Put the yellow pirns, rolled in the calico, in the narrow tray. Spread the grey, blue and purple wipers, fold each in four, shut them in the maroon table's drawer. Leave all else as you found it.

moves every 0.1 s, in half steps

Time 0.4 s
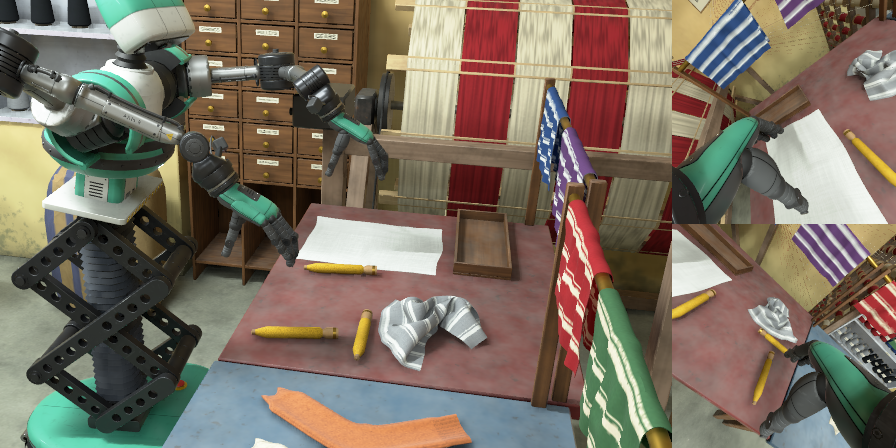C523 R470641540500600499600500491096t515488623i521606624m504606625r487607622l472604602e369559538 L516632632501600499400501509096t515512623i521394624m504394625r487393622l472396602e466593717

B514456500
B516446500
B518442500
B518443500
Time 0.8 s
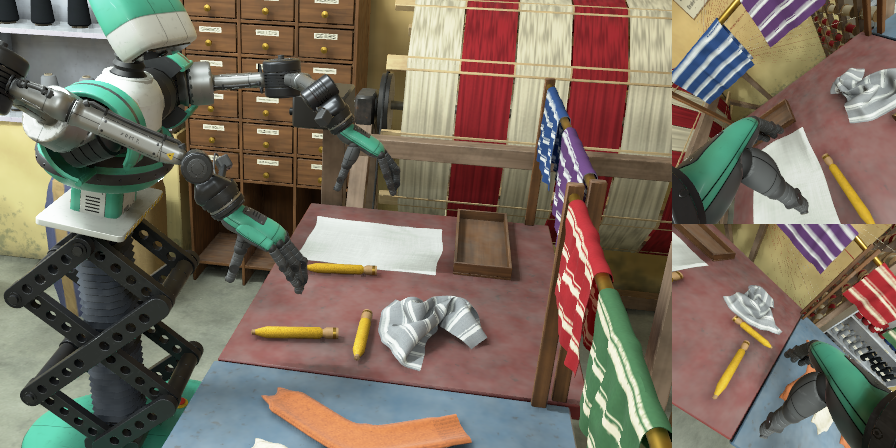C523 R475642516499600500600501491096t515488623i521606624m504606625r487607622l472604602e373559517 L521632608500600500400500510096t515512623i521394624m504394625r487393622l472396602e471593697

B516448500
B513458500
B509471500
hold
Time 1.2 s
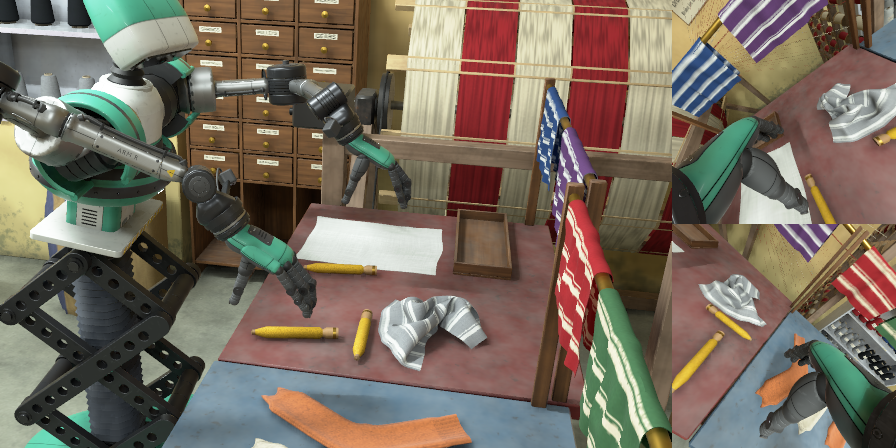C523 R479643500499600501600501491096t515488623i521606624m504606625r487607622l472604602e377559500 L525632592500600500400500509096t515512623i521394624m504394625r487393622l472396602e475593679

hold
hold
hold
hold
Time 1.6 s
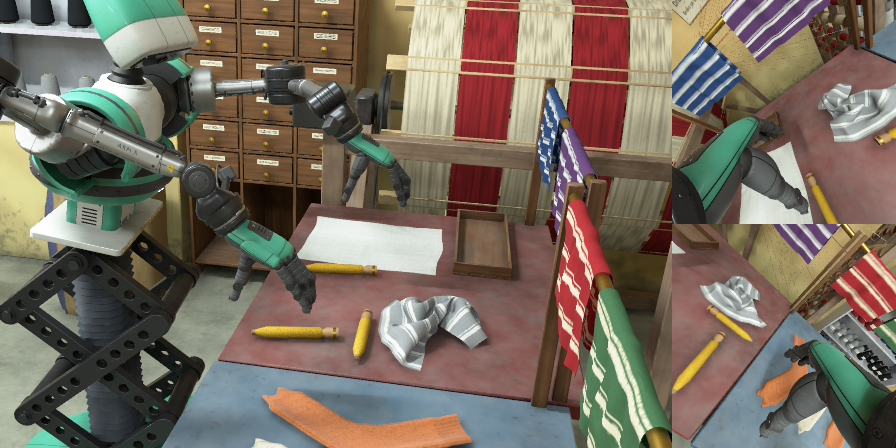C523 R479641502499600500600501491096t515488623i521606624m504606625r487607622l472604602e377559499 L524632594501600499400501509096t515512623i521394624m504394625r487393622l472396602e475593678

hold
hold
hold
hold
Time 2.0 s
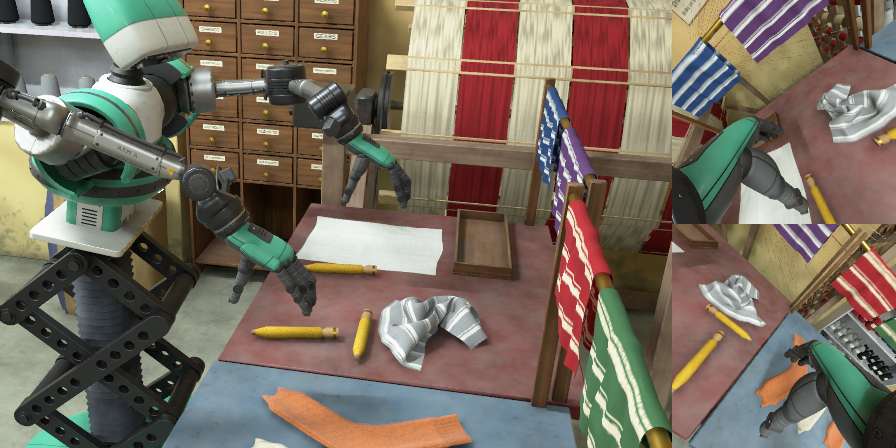C523 R479642501499600500600501491096t515488623i521606624m504606625r487607622l472604602e377559499 L524632593500600500400501509096t515512623i521394624m504394625r487393622l472396602e475593678

hold
hold
L499500498
L497502499498500501500
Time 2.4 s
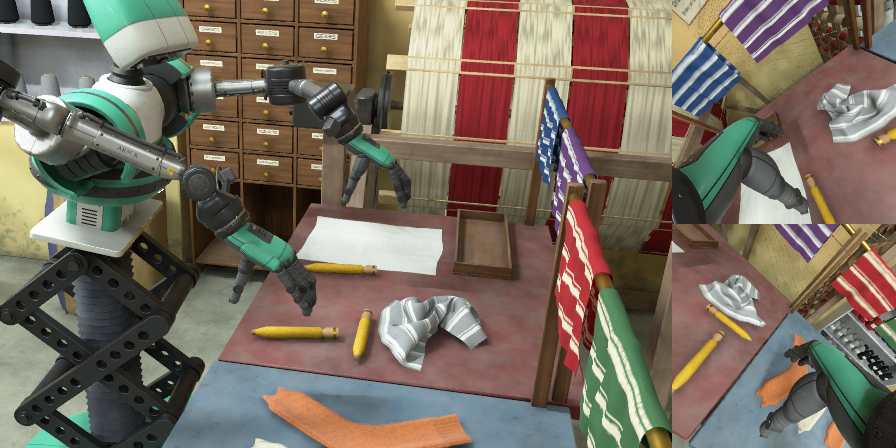C523 R479642501499600500600501491096t515488623i521606624m504606625r487607622l472604602e377559499 L524632593500600500400500509096t515512623i521394624m504394625r487393622l472396602e475593678

L494504497496502505500
L489508492493502508500
L484510486489502513500e499498503
L479514482486502516500e498498505
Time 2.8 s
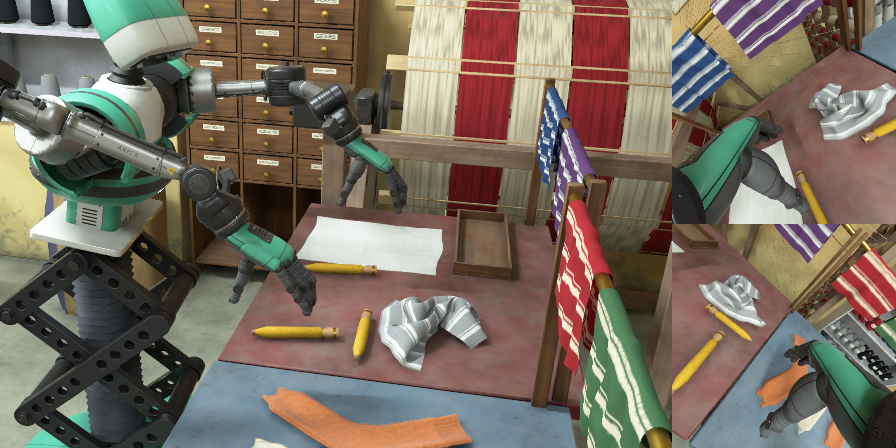C523 R479642501499600500600501491096t515488623i521606624m504606625r487607622l472604602e377559499 L521634591494600494401494511096t515512623i521394624m504394625r487393622l472396602e475594678

L475512479482504521500e499502507
L469516476478504523500e500508509
L466512470474502528500e499508512
L460508467471502531500e498506513
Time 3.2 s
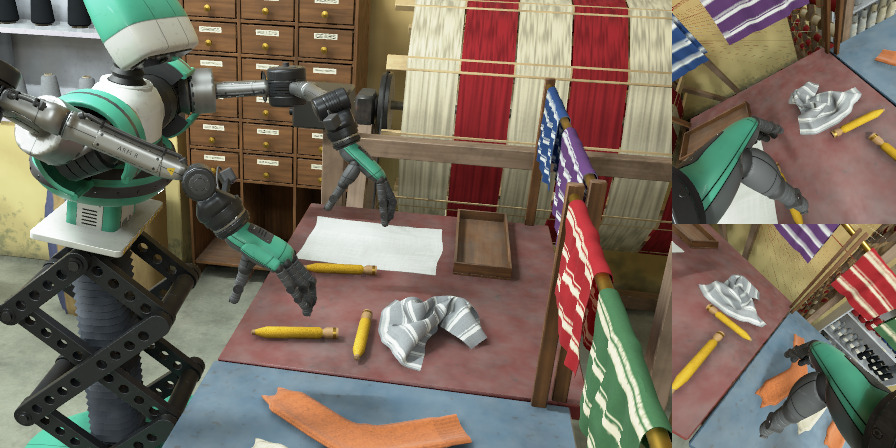C523 R479642501499600500600501491096t515488623i521606624m504606625r487607622l472604602e377559499 L514637585476595479403479515096t515512623i521394624m504394625r487393622l472396602e475595680

L456502465466500534500e498508513
L454496461463498538500e497508515
L454488461459496542500e499512514
L455478458456494544500e498512517
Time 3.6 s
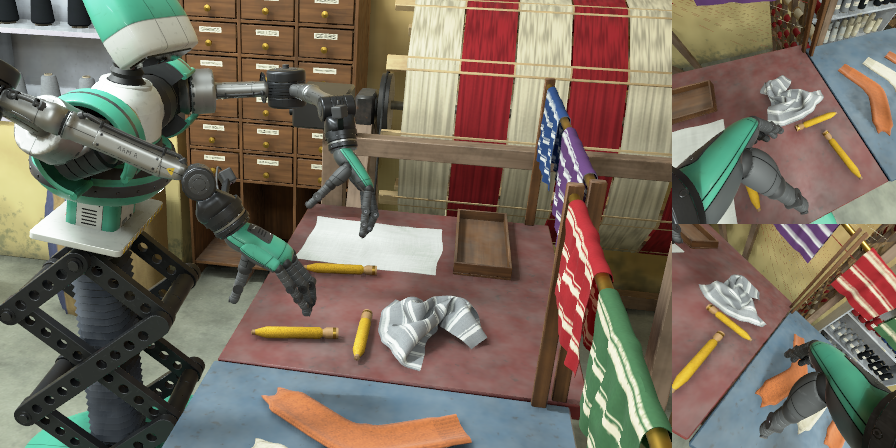C523 R479642501499600500600501491096t515488623i521606624m504606625r487607622l472604602e377559499 L504635576453576456412459522096t515512623i521394624m504394625r487393622l472396602e474597683

R500498500 L460466458453490548500e496512518
L468454461452484551500e496512518
L477442465450480554500e495514521
L488434468447476558500e495516521
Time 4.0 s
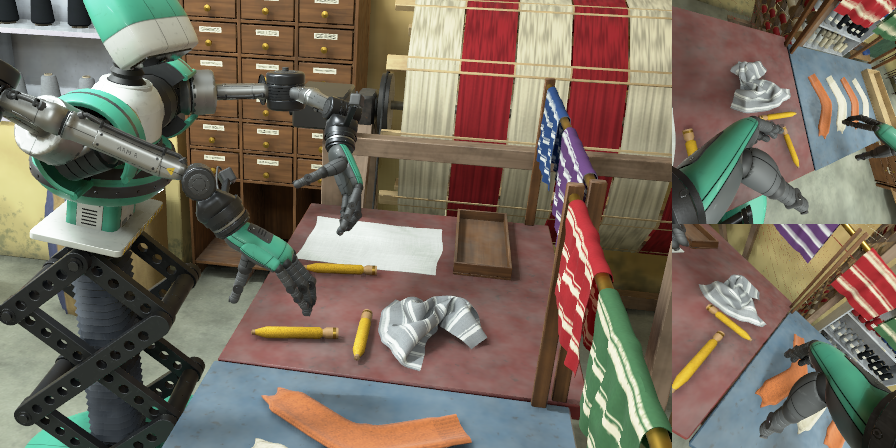C523 R479642501499600500600501491096t515488623i521606624m504606625r487607622l472604602e377559499 L497624567439537430427439531096t515512623i521394624m504394625r487393622l472396602e474599686

L506426477444472561500e493516522
L524420485445468563500e493516522
L539418497446464565500e493514522
L548422506449464566500e493514522
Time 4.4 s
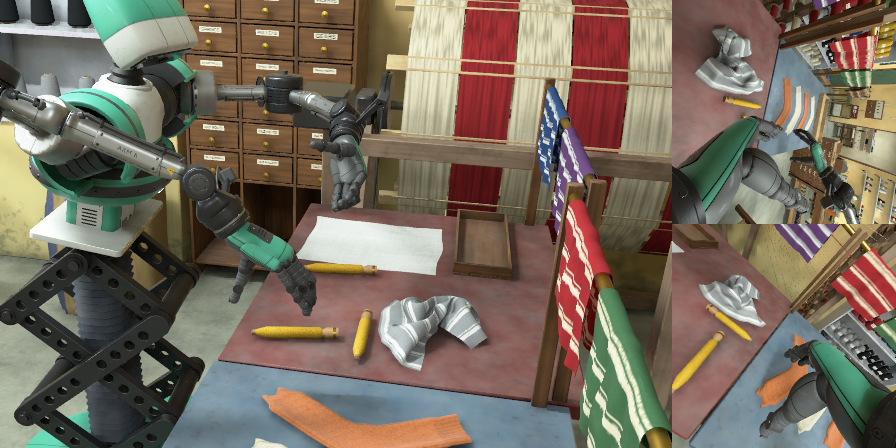C523 R479642501499600500600501491096t515488623i521606624m504606625r487607622l472604602e377559499 L503605564453482414450425543096t515512623i521394624m504394625r487393622l472396602e472602690

L555428518453464564500e491514525
L554436525456468562500e490514524
L551444532458470561500e489510526
L548454535462472561500e489508526
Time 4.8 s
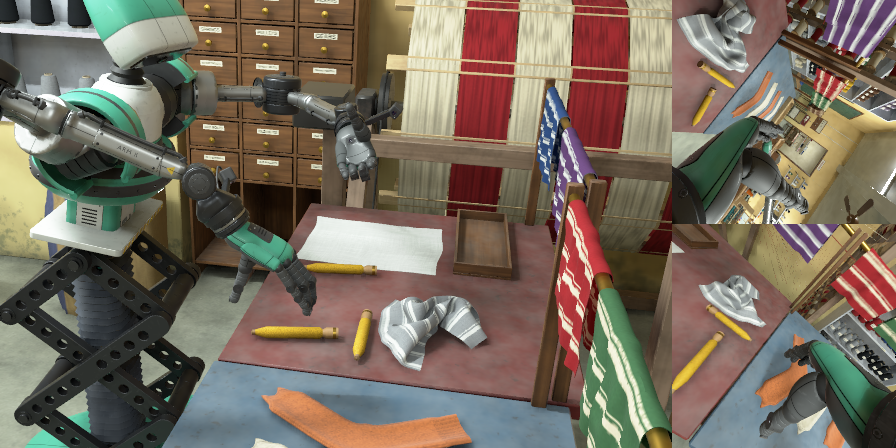C523 R479642501499600500600501491096t515488623i521606624m504606625r487607622l472604602e377559499 L515591569488443419473423558096t515512623i521394624m504394625r487393622l472396602e471603695

L548470540469472560500e489508526
L549484542474472562500e487508527
L549502544478472564500e488508524
L547520545481474567500e488508524
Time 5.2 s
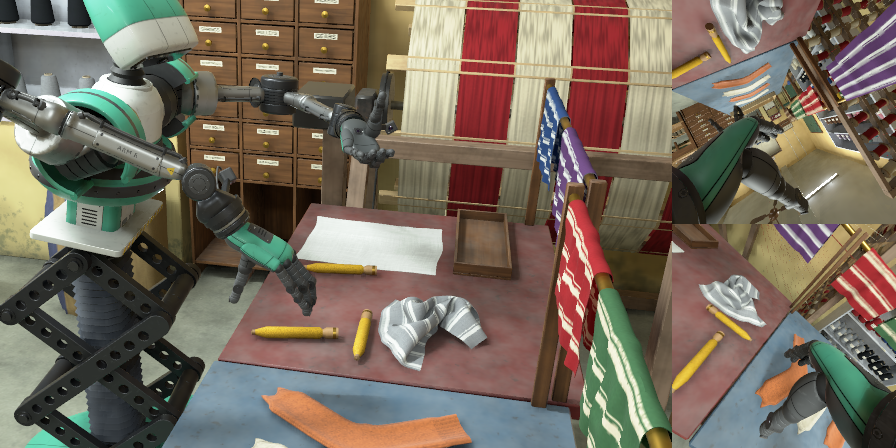C523 R479642501499600500600501491096t515488623i521606624m504606625r487607622l472604602e377559499 L527589578531434432494427568096t515512623i521394624m504394625r487393622l472396602e468605700

L539536543486476567500
L529550541491478568500
L518560538496480568500e485504524
L505568536498484569500e486506521
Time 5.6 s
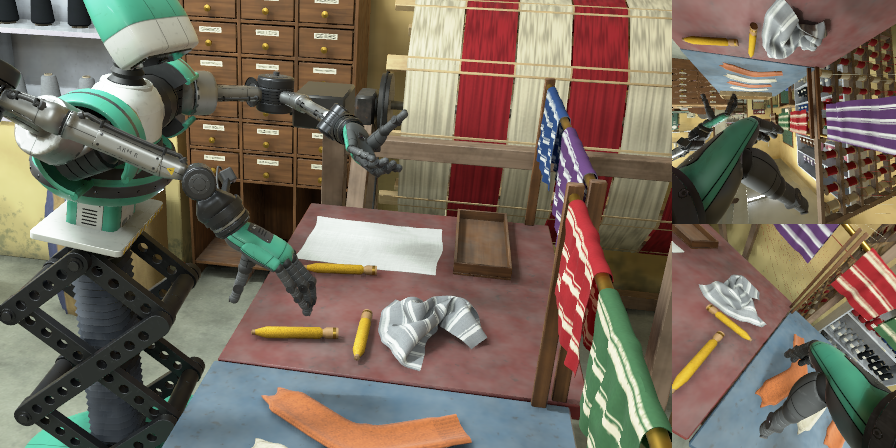C523 R479642501499600500600501491096t515488623i521606624m504606625r487607622l472604602e377559499 L534600586568455442517433573096t515512623i521394624m504394625r487393622l472396602e466605705

L489576531501490570500e486508521
L473578526504494571500e486504521
L461576521504498571500e486502521
L449576518506500574500e488502516
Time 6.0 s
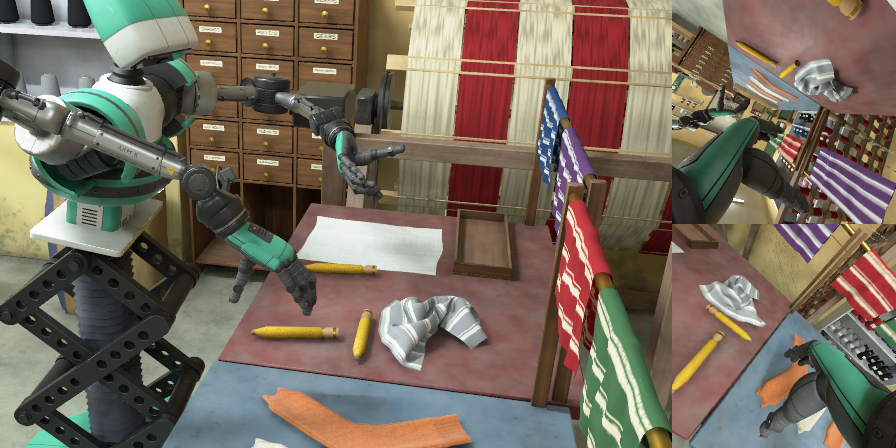C523 R479642501499600500600501491096t515488623i521606624m504606625r487607622l472604602e377559499 L529618592583494444545447572096t515512623i521394624m504394625r487393622l472396602e463607710

L440584516505496590500e493506508
L445580516507486603500e502512495
L462568514508476600500e511516483
L481548510510470587500e515516474
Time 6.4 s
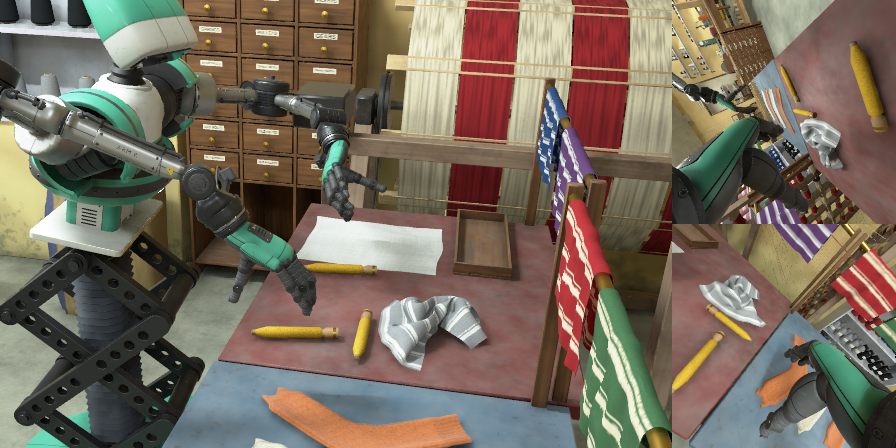C523 R479642501499600500600501491096t515488623i521606624m504606625r487607622l472604602e377559499 L519635595573550454562481576096t515512623i521394624m504394625r487393622l472396602e462609710

L490538510510466574500e516516471
L491528514510464565500e513514473
L490526515511464560500e512516476
L489518513511466555500e512514476
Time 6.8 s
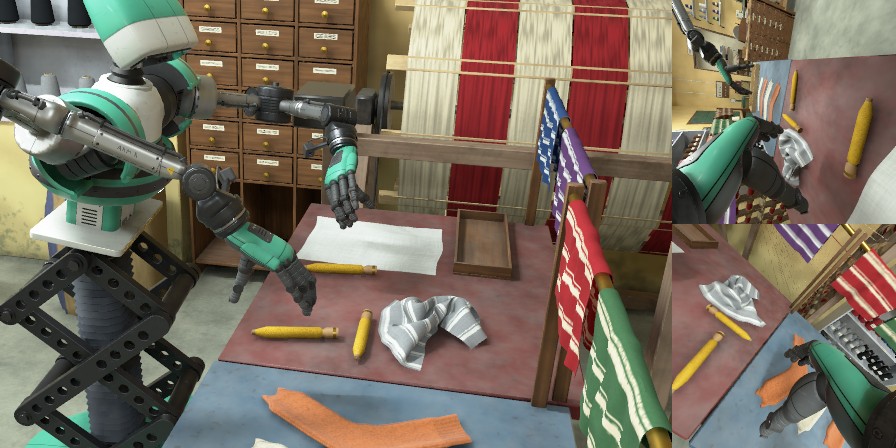C523 R479642501499600500600501491096t515488623i521606624m504606625r487607622l472604602e377559499 L516642599551582474546500589096t515512623i521394624m504394625r487393622l472396602e465612704

L488518511511466551500e510514476
L488514511511468546500e508512480
L488510511511470542500e508510480
L487508509511474537500e505512484
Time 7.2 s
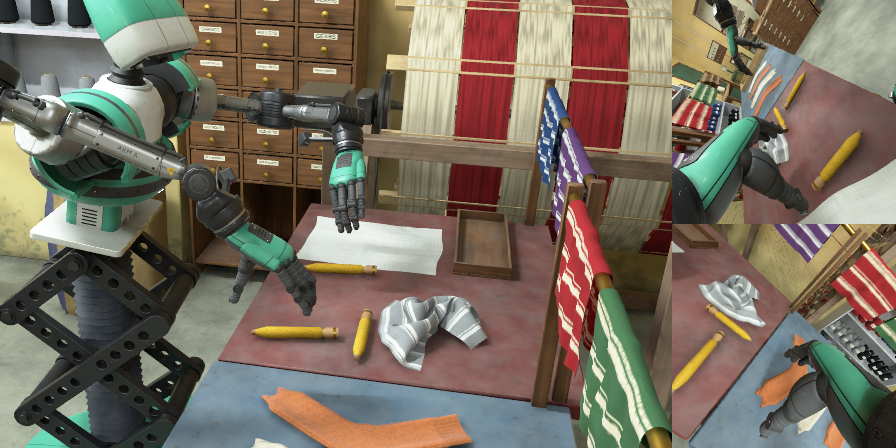C523 R479642501499600500600501491096t515488623i521606624m504606625r487607622l472604602e377559499 L512646601525596489525504597096t515512623i521394624m504394625r487393622l472396602e467615700

L488506507509476534500e505510484
L490504507509478529500e504508486
L490504507508482523500e503506489
L491502505506484520500e502506490
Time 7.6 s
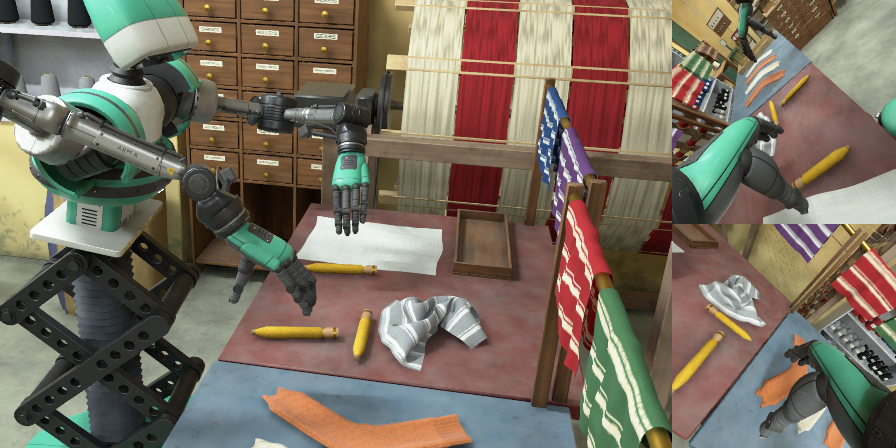C523 R479642501499600500600501491096t515488623i521606624m504606625r487607622l472604602e377559499 L510647603507600497510502599096t515512623i521394624m504394625r487393622l472396602e468617697

L493502504506488515500e502504492
L495500503504492512500e502504495
L496500502504494507500
hold
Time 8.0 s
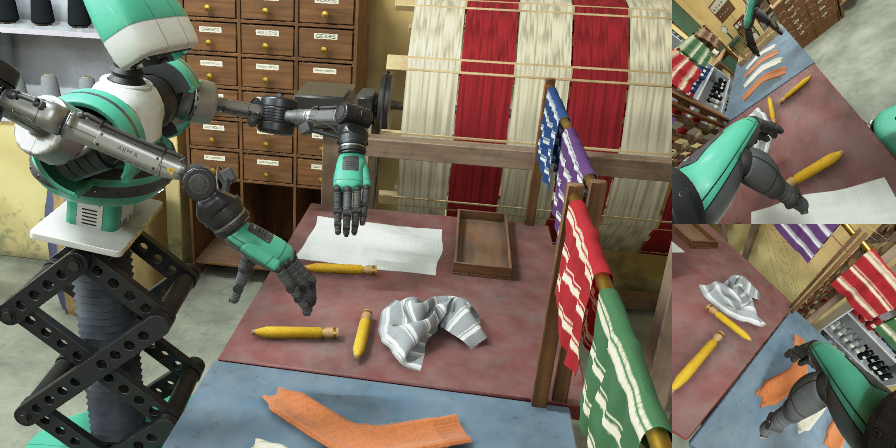C523 R479642501499600500600501491096t515488623i521606624m504606625r487607622l472604602e377559499 L509647604500600500504500600096t515512623i521394624m504394625r487393622l472396602e468617696

L500500500500500500500
hold
hold
R505500504t500501500i500499500m500499500r500499500l500499500 L500500500t500499500i500501500m500501500r500501500l500501500
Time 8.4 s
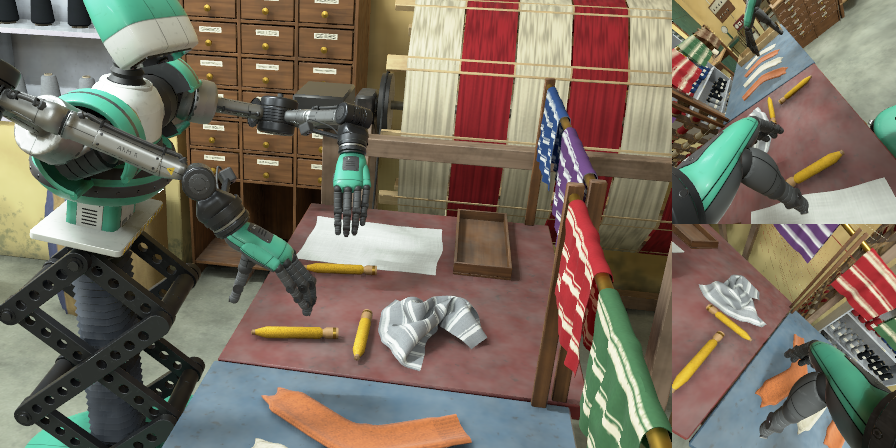C523 R479642501499600500600501491096t515488623i521606624m504606625r487607622l472604602e377559499 L509647604500600500504500600096t515512623i521394624m504394625r487393622l472396602e468617696

R510502510t500506501i500494501m500493500r500493500l500495503 L500502500t500494501i500506501m500507500r500507500l500505503
R519506519t500511501i500489501m500488500r500488500l500492504 L500506500t500489501i500511501m500512500r500512500l500508504
R530510527500502500500t500515501i500486501m500488500r500488500 L500512500t500485501i500514501m500512500r500512500
R542514536t500513500i500488500m500488500r500488500l501493503 L500516500t500487500i500512500m500512500r500512500l501507503
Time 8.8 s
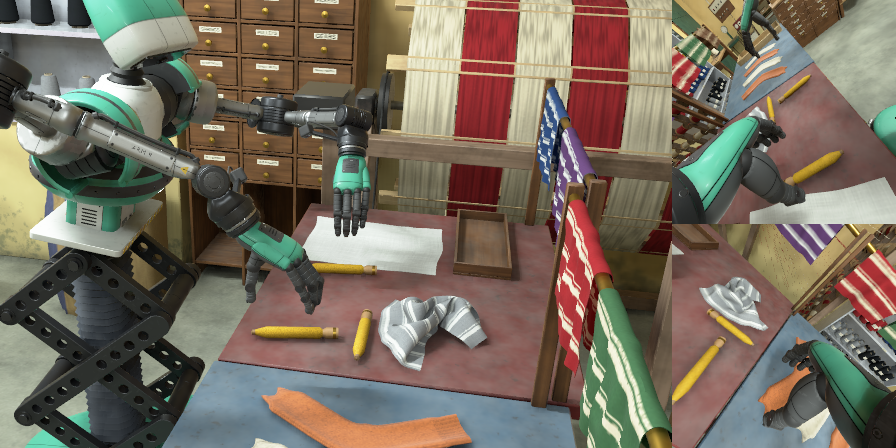C523 R483643505499600500600501490077t515501624i521592626m504594625r488594622l472596606e382559498 L509649604500600500504500600077t515499624i521408626m504406625r488406622l472403606e468618696

R549516544499504498500t500512500i500489500m500488500r500488500l501494503 L500518500t500488500i500511500m500512500r500512500l501506503
R553516549t500513500i500489500m500488500r500488500l500490503 L500520500t500487500i500511500m500512500r500512500l500510503
R555518552t500513500i500488500m500488500r500488500l500486502 L498522501t500487500i500512500m500512500r500512500l500514502
R557518551502502499500t500503500i500499500m500499500r500495500l500491501e572514495 L498522501t500497500i500501500m500501500r500505500l500509501
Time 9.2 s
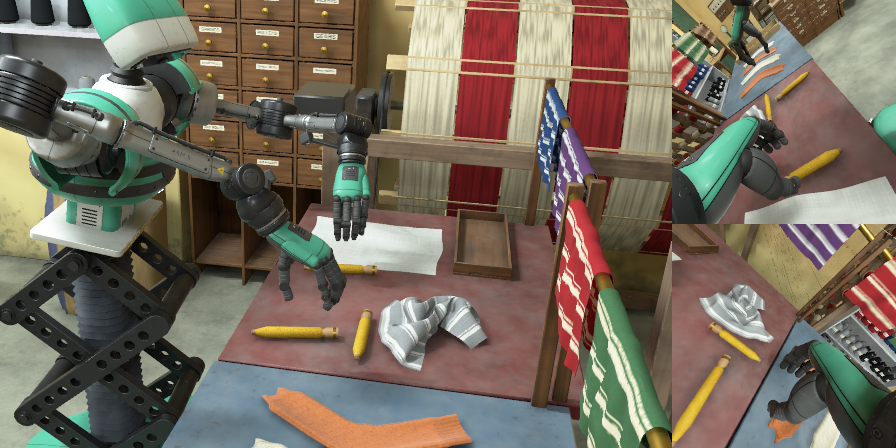C523 R494647515499600500599501489048t515516624i521578626m504580625r488579622l473582611e395562495 L509653604500600500504500600048t515484624i521422626m504421625r488420622l473418611e467620696

R556518549502504499500t501512498i500495499m500497499r500495500l500493499e576502507 L498520501t500488498i500505499m500503499r500505500l500507499
R556516549t500501500i500496500m500496500r500497500l500504499 L500520500t500499500i500504500m500504500r500503500l500496499
R557516551499504498500t500503500i500495500m500495500r500496500l500499499 L500522500t500497500i500505500m500505500r500504500l500501499
R556518549m500496501r500498500l500497500 L500520500m500504501l500503500
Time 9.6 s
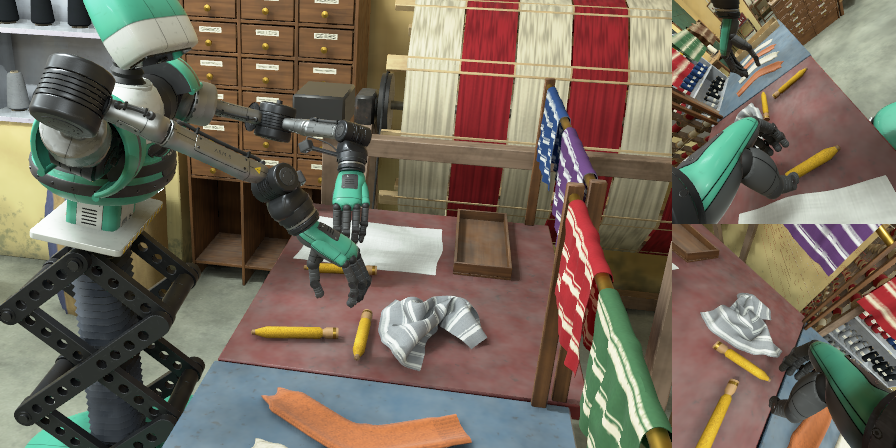C523 R506651525499600500599501486041t515519624i521575625m504576625r488575622l473581609e411562498 L509658604500600500504500600041t515481624i521425625m504424625r488424622l473419609e466621696

R553518549501502497500t500509499i500496500m500499500l500495500 L500520500t500491499i500504500m500501500l500505500
R548522543501502497500t499500500i500499500m500498500l500499500 L498520501t500500501i500501500m500501500l500501500
R540528537t500498500l500499500e557514522 L498520501t500502500m500501500l500501500
R531534529i500502500m500499500e545530508 L500520500i500498500
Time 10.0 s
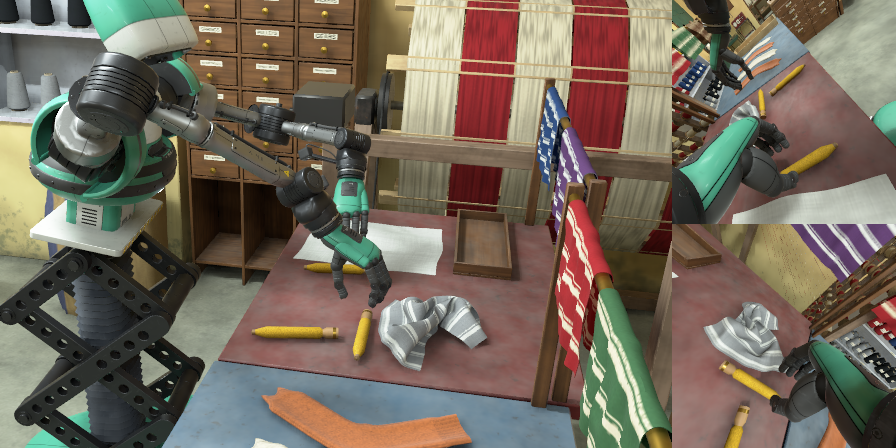C523 R515656534499600500599501485038t515521624i521573625m504574625r488575622l473578609e425562504 L509662604500600500504500600039t515480624i521427625m504425625r488425622l473422609e466623696

R522536520502502499500e535534502 L500520500t500502500i500499500
R512536510e522534495 L499520498
R505534504e512534489 L498520501
R500534500e511530492 L498522501
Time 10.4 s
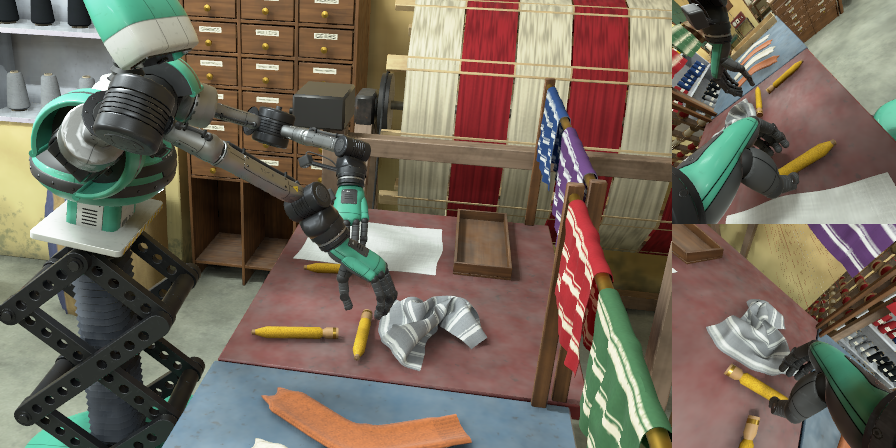C523 R517664536500600500599501484040t515519624i521575625m504574625r488575622l472577609e430569503 L509666604500600500504500600040t515481624i521426625m504426626r488425622l472423609e465625696

R500532500e512524496 L498520501
R500528500 L500516500
R500522500 L500512500
R500514500 L500508500
